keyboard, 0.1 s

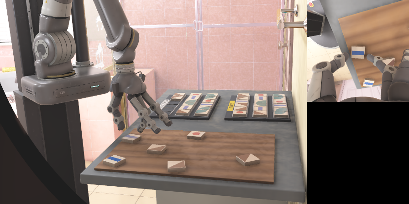R -97 412 1244, 2 100 -1, 84 -2 -54, 53, tips 0 -39 176, 30 125 157, 0 37 178, -30 120 161. Base. Camera 472, -1 26 96, 100 6 0

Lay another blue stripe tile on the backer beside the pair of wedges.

> f1 x1 ring 0 -1 1
